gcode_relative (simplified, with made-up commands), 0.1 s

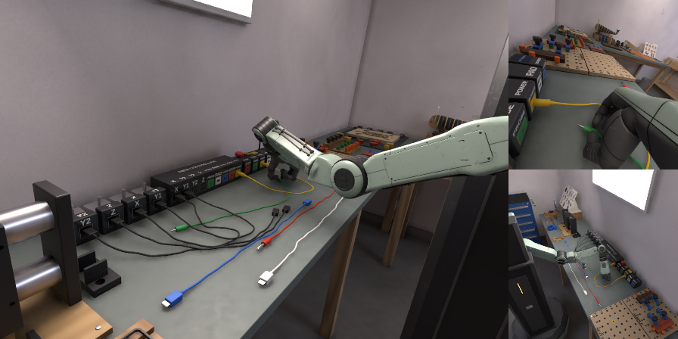R -234 -669 6, -13 -24 -96, -86 51 -1, 3, tips 22 40 129, 25 71 130, 8 52 90, -13 48 80. Base. Camera 753 -140 425, -79 -52 -33, -57 81 9

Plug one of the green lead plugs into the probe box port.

G91 G1 X0.5 Y0.4 Z-4.1 A0.0 B0.0 C0.0 S0.6
M100 (thumb) -0.1 -1.7 2.0
M100 (index) -1.0 5.0 2.0
M100 (middle) -1.0 0.0 2.0
M100 (ring) 0.0 -0.1 1.2
